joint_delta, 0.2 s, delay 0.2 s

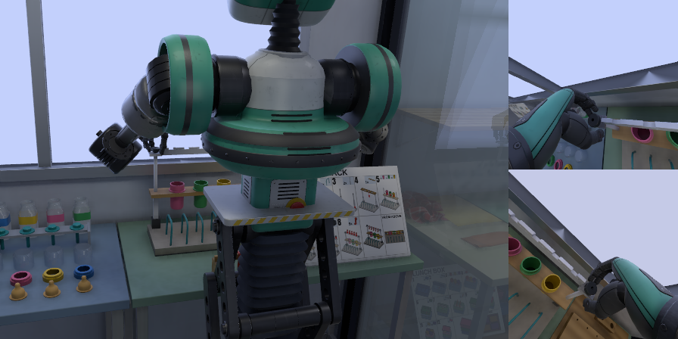R joints 49 32 -49 92 34 -74 34, 569 -126 290, 0 -2 -100, 99 16 -1, 35, tips 14 22 124, 24 71 125, 7 73 125, -10 40 63, -22 39 57. L joints 44 23 -41 90 11 -95 65, 570 172 290, -1 -2 -100, -84 -54 2, 34, tips 15 -22 124, 23 -72 126, 6 -70 124, -10 -40 63, -21 -39 57. Torso joints 440. Base. Camera -945 391 724, 89 -33 -31, -32 -94 6

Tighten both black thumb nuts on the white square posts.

R510524511464654572262494t501504500i500497500m500496500r500500503l500500503 L527427501420417394646494t500494500i500504500m500501501r500500503l500500502 B500500500
